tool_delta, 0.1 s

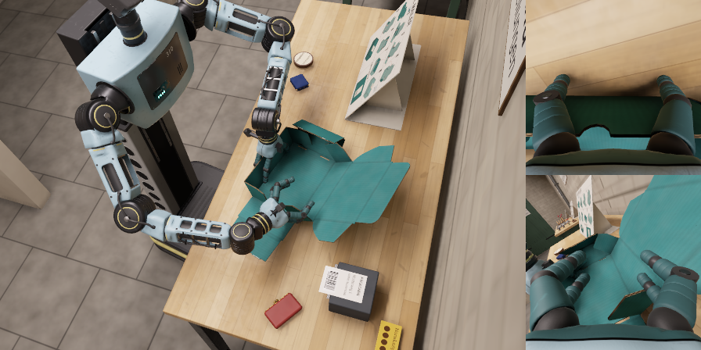R -19 1199 697, 70 19 69, 59 38 -71, 70, tips 19 -43 129, 19 43 129, -19 43 129, -19 -43 129. L -103 1306 887, 1 100 -1, 55 0 83, 112, tips 19 66 131, 19 -66 131, -19 -68 130, -19 68 130. Base. Camera 2119, -9 84 54, 99 10 0

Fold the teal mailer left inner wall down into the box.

R495501501500500501499t500500500i500500500m500499500r500500500 L501501507500502500500t500500500i500500500m500504502r500492503 B500500500
